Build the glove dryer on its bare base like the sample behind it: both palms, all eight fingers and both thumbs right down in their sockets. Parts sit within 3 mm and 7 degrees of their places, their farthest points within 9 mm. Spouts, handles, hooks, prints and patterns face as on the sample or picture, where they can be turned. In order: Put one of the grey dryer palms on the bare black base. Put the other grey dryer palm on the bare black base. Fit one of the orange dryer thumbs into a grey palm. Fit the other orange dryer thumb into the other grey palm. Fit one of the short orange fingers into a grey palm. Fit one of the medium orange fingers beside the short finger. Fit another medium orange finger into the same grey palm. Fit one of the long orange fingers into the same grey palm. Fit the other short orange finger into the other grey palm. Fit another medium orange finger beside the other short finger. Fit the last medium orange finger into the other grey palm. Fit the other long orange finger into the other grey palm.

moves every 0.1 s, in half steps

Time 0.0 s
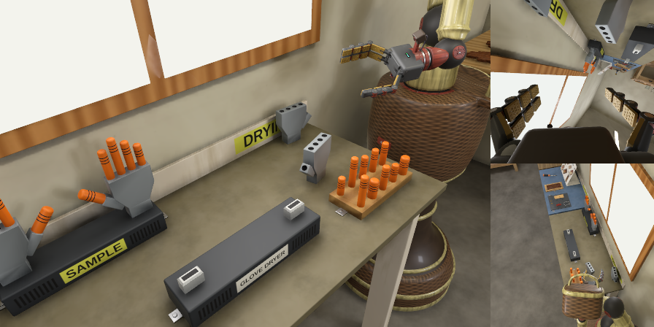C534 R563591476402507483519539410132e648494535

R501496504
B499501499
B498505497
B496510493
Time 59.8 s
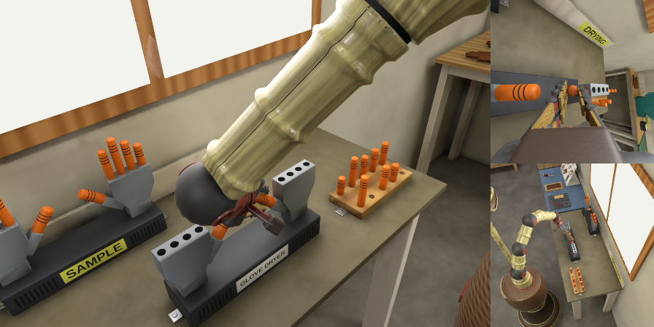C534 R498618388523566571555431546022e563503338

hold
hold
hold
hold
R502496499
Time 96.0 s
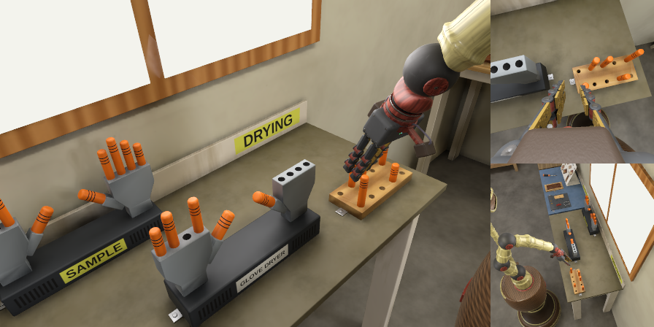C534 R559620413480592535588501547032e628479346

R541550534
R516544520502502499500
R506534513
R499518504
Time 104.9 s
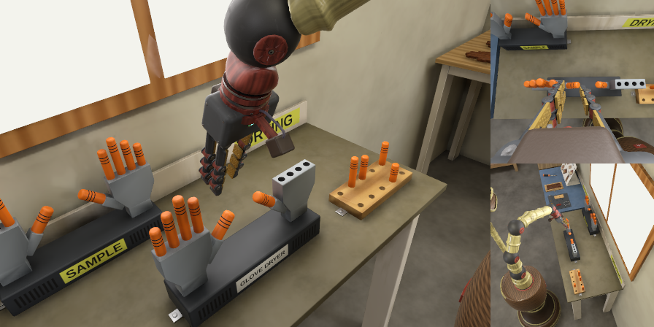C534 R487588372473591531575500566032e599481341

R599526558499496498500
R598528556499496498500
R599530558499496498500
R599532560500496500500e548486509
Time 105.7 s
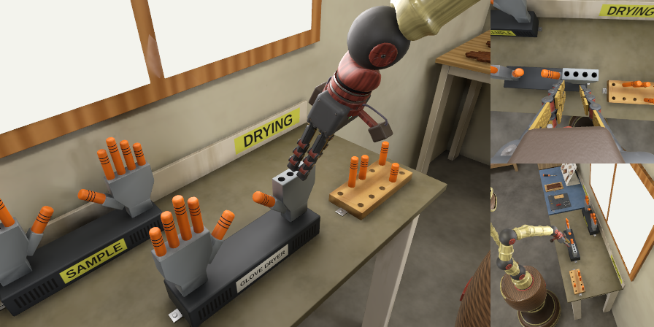C534 R526602395471592528571500571032e623476344

R597534558501496498500
R598534560499496498500
R598536560500496500500
R596538561502496499500
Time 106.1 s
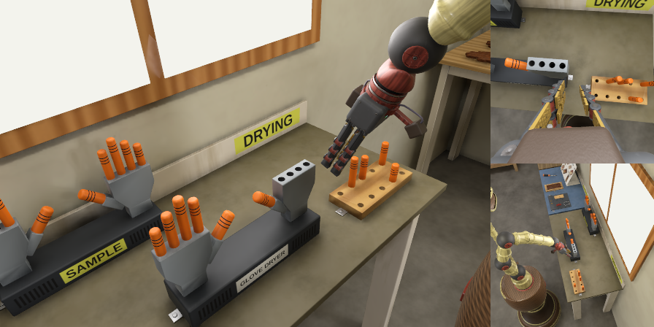C534 R545610407470592527568501573032e629475345

R595538559501496498500
R595538559501496498500
R596540561499496498500
R596540563500496500500
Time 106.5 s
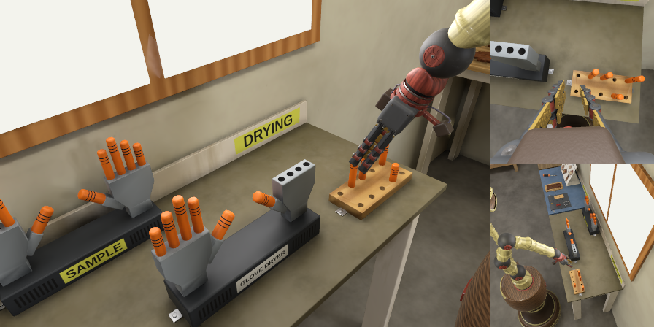C534 R563618418470592525566501575032e630476348

R596542563501496498500
R594544561501496498500
R591548560501496498500
R589550560
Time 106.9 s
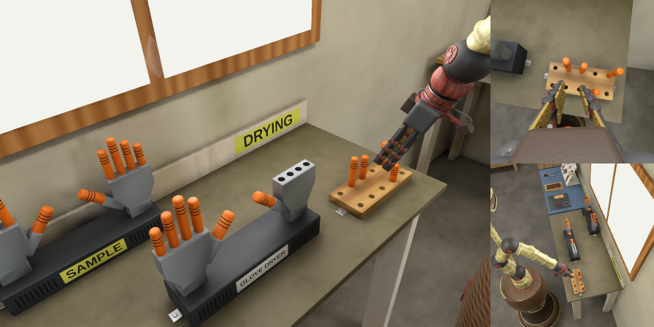C534 R581628431469592524563501577032e632483352

R585550560501498498500
R566550552501498498500
R540550539
R513546523
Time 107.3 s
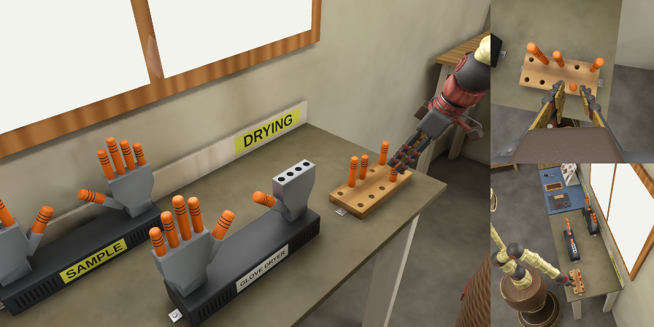C534 R593638440470592524562500578032e632491360

R497536513502500499500e487526535
R491524507
hold
R499500498500500500500
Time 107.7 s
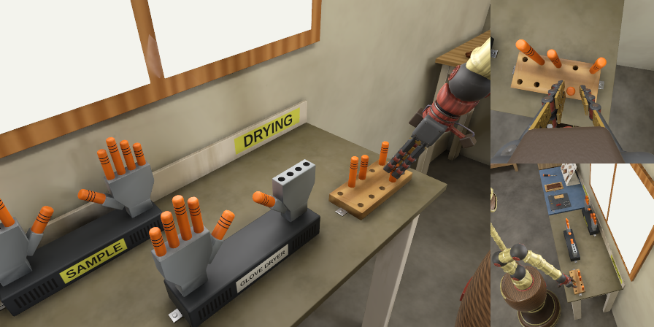C534 R592643442470592524562500578032e631495365

hold
hold
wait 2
R499498498
R497498497
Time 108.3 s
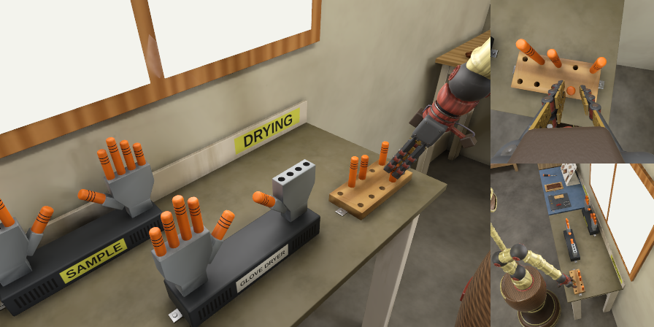C534 R592643442470592524562500578032e631495365

hold
hold
hold
R504496499500500500478
hold
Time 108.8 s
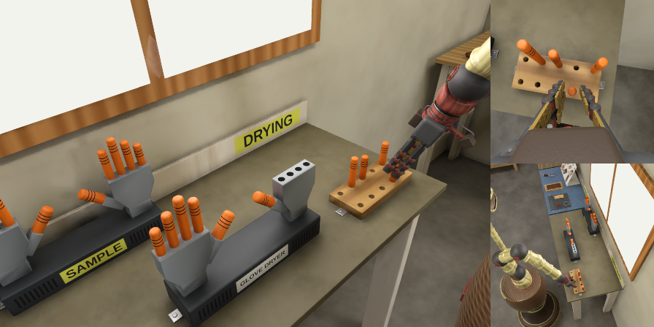C534 R591643441470592524562500578032e631495365

R501498498
hold
hold
R502496499
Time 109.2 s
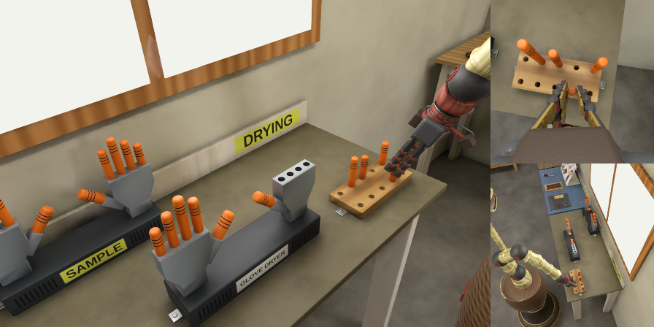C534 R591643441470592524562500578018e631495365

hold
hold
hold
hold
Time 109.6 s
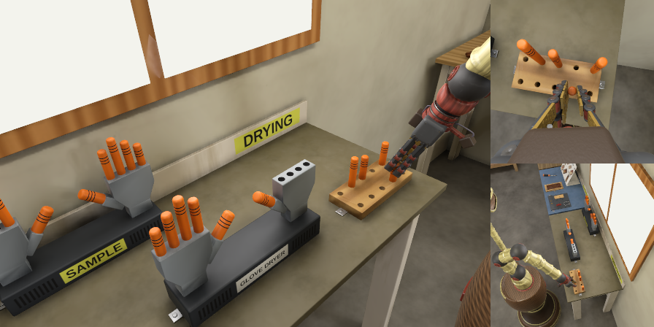C534 R592643441470592524562500578017e631495365

R501496498
R501486498
R499470498
R495448497
R486430494500502500500
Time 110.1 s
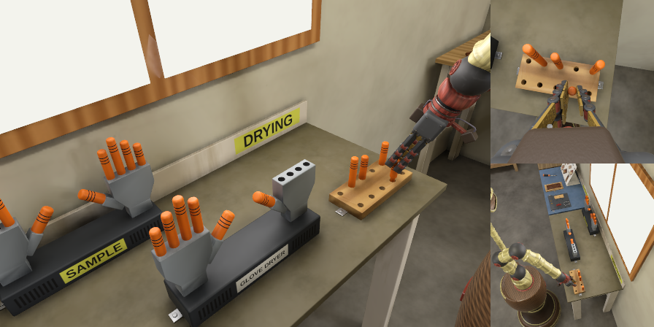C534 R591638441470592524562500578017e631492362

R466420482500504500500
R443420472500506500500
R426424464500506500500
R418428460498508501500
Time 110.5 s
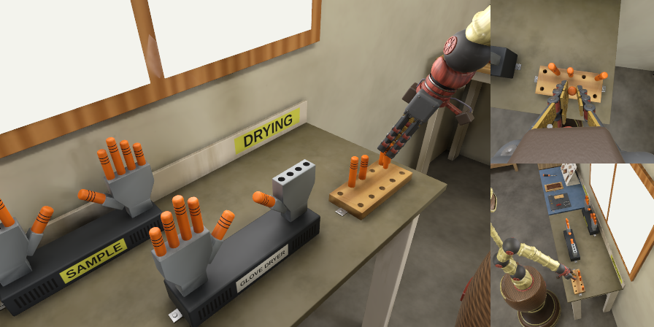C534 R581623437471592526565499576017e631482354

R416432459499508502500
R414436459499508502500
R414438457499508502500
R411440456499508502500
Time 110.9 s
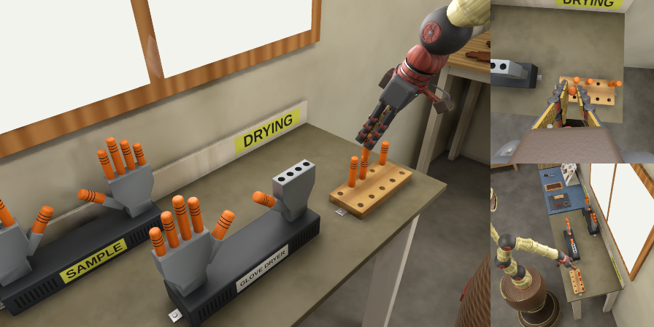C534 R564610429473592528570499571017e631476348

R409444457499508502500
R407448457498508501500
R407450457498508501500
R407456455499508502500
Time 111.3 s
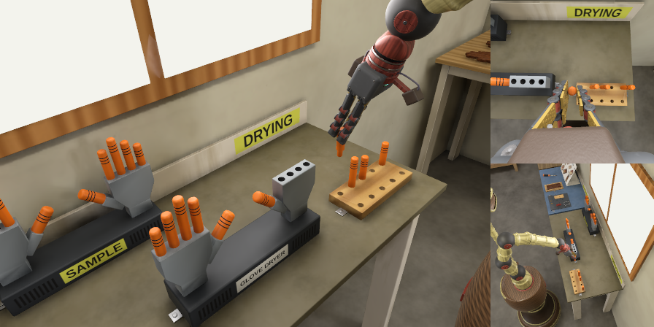C534 R545600420475592529574499567017e629475346

R411464456499506502500
R420474460499504502500
R440488471499504502500
R464500483
